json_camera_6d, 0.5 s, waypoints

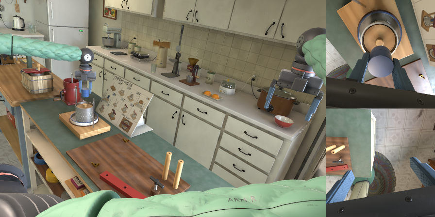R 395 6 704, -15 90 41, 87 31 -39, 110. L -461 -105 1310, -15 90 40, 98 10 14, 43. Base. Camera 749, 15 -90 -41
{"right": {"position": [0.395, 0.006, 0.704], "rotation": [0.476, -0.296, 0.828, 0.867, 0.315, -0.386], "gripper": 0.110}, "left": {"position": [-0.461, -0.105, 1.310], "rotation": [-0.089, -0.416, 0.905, 0.985, 0.100, 0.143], "gripper": 0.043}, "base": [0.000, 0.000, 0.000]}

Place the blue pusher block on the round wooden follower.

{"right": {"position": [0.395, 0.006, 0.704], "rotation": [0.475, -0.297, 0.828, 0.868, 0.313, -0.386], "gripper": 0.110}, "left": {"position": [-0.474, -0.071, 1.332], "rotation": [-0.088, -0.421, 0.903, 0.985, 0.096, 0.141], "gripper": 0.033}, "base": [0.000, 0.000, 0.000]}
